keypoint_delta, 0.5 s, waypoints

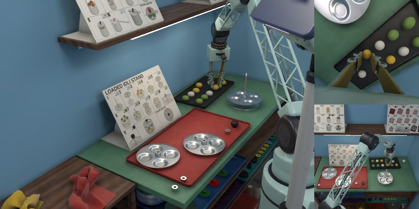R 335 835 2022, -2 99 11, -99 0 -16, 36. Camera 1715, -1 43 90, 100 2 0

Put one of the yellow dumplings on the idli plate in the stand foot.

R587470416497500496505499504
